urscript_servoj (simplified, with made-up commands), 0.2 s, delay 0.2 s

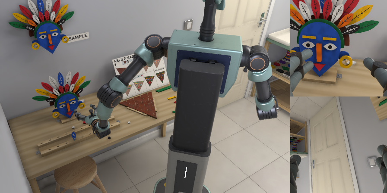R joints 0 22 135 24 -78 -76, 526 -238 1142, 77 19 -60, -15 98 12, 126, tips 0 -75 146, 12 74 147, -12 74 147. L joints -54 32 66 78 72 88, 76 671 919, 65 76 3, 76 -65 2, 87, tips 0 52 146, 12 -52 147, -12 -52 147. Torso joints 847. Base. Camera -1131 4 1979, 79 18 -58, 23 -97 1
right: servoj([-0.0077, 0.3917, 2.3520, 0.4274, -1.3531, -1.3313])
right: rq_move(0)
right: set_thumb([0.000, -0.075, 0.146])
right: set_index([0.012, 0.074, 0.147])
right: set_middle([-0.012, 0.074, 0.147])
left: servoj([-0.9427, 0.5632, 1.1523, 1.3687, 1.2605, 1.5330])
left: rq_move(79)
left: set_thumb([0.000, 0.052, 0.146])
left: set_index([0.012, -0.052, 0.147])
left: set_middle([-0.012, -0.052, 0.147])
set_torso([0.847])
set_base([0.000, 0.000, 0.0000])

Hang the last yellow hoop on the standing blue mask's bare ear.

left: servoj([-0.9912, 0.4356, 1.2078, 1.3799, 1.5981, 1.5285])
left: rq_move(74)
left: set_thumb([0.000, 0.053, 0.146])
left: set_index([0.012, -0.053, 0.147])
left: set_middle([-0.012, -0.053, 0.147])
set_base([0.000, 0.000, -0.0001])
